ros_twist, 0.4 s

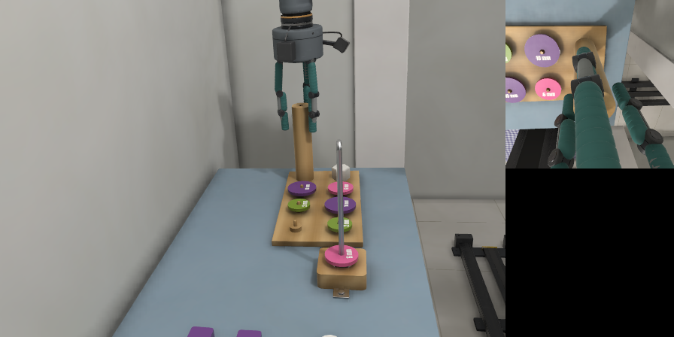R 667 -252 145, 0 0 -100, 71 -70 0, 56. Base. Camera 529 752 476, 23 -89 -39, -97 -21 -9

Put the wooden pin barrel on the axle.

twist: {linear: {x: 0.000, y: 0.000, z: -0.010}, angular: {x: 0.00, y: 0.00, z: 0.00}}
gripper: {position: 0.056}
cmd_vel: {linear: {x: 0.000, y: 0.000}, angular: {z: 0.000}}
